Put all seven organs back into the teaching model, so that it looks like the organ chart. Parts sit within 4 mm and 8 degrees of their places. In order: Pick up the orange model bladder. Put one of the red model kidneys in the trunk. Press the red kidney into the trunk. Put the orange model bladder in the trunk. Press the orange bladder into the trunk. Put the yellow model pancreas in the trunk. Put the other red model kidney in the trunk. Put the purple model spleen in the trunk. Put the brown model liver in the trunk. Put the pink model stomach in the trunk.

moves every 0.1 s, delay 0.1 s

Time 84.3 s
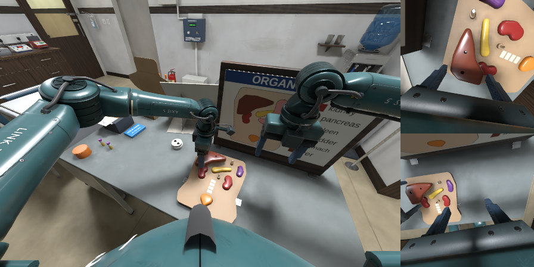C542 R551579311500600500597499475080e619529278 L503609336500600500473500404090e435534312 E500542

R478500510500471500500e484494519 L499484499
R478500510500472500500e484495518 L497484499
R480499509501475500500 L494485498500501499496
R484499507501480500500 L490484496500506499500
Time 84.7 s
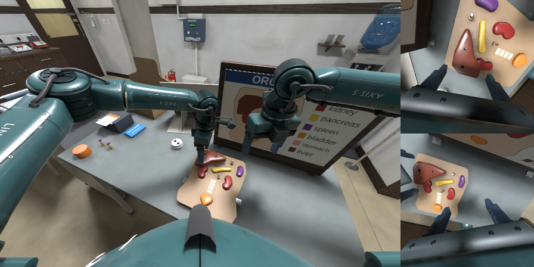C542 R541579315501600499599500516080e612527287 L502602335500600500473500404089e434530311 E500542

R488499506500485501500 L485483493500512500500
R494500503500492501500 L475482488500517501500
L464482485500522501500
L455480481500526500500
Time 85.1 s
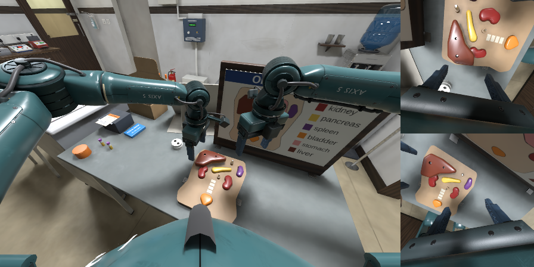C542 R537579317500600500594500534080e608527291 L494595332500600500455500411086e426526309 E500542

L452479479500528500500
L451478479500529500500e451490475
L451479479499529501500e453492472
L455481480499526501500e459496472
